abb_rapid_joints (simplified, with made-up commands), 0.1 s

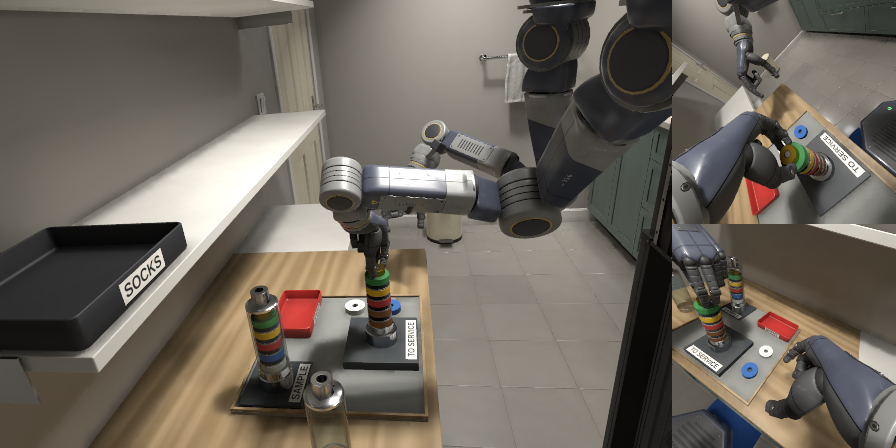R joints 37 0 4 103 43 -94 -38, 374 -267 180, -9 41 -91, 98 21 0, 44, tips 15 7 125, 16 87 126, 6 44 74, -10 40 66, -21 39 60. L joints -58 42 65 81 -1 -107 -99, 425 -27 203, 1 0 -100, 18 98 0, 27, tips 15 -25 125, 24 -68 126, 7 -67 126, -10 -40 66, -21 -39 59. Torso joints 755. Base. Camera 346 735 632, 18 -90 -40, -98 -15 -10
T_ROB_R: MoveAbsJ [37.3,0.3,4.1,102.8,43.3,-94.4,-38.1], v10, fine, tool0;
T_ROB_R: g_MoveTo 43.9;
T_ROB_R: Set_thumb [15.2,6.5,124.7];
T_ROB_R: Set_index [15.5,87.2,125.6];
T_ROB_R: Set_middle [6.2,43.8,74.2];
T_ROB_R: Set_ring [-9.8,40.0,66.2];
T_ROB_R: Set_little [-21.4,39.1,59.6];
T_ROB_L: MoveAbsJ [-58.3,42.1,65.2,81.0,-1.0,-107.5,-98.8], v10, fine, tool0;
T_ROB_L: g_MoveTo 27.5;
T_ROB_L: Set_thumb [14.5,-25.1,124.5];
T_ROB_L: Set_index [24.1,-68.2,125.7];
T_ROB_L: Set_middle [6.6,-67.0,125.8];
T_ROB_L: Set_ring [-9.7,-40.0,66.2];
T_ROB_L: Set_little [-21.1,-39.4,59.5];
Set_torso [754.8];
Set_base [0.0,0.0,0.0];

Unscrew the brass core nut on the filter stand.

T_ROB_R: MoveAbsJ [37.2,0.4,4.0,102.8,43.2,-94.3,-38.0], v10, fine, tool0;
T_ROB_R: Set_thumb [15.3,6.8,124.6];
T_ROB_R: Set_index [15.6,87.4,125.6];
T_ROB_R: Set_middle [6.9,43.8,74.4];
T_ROB_R: Set_ring [-9.9,39.9,66.2];
T_ROB_R: Set_little [-20.9,39.1,59.0];
T_ROB_L: MoveAbsJ [-58.0,42.4,65.3,80.5,-1.2,-107.4,-98.3], v20, fine, tool0;
T_ROB_L: g_MoveTo 9.5;
T_ROB_L: Set_thumb [17.5,-49.1,117.5];
T_ROB_L: Set_index [22.1,-54.2,122.7];
T_ROB_L: Set_middle [5.6,-58.0,121.8];
T_ROB_L: Set_ring [-9.7,-40.0,63.2];
T_ROB_L: Set_little [-21.2,-39.4,57.5];
Set_base [-0.2,0.0,0.0];
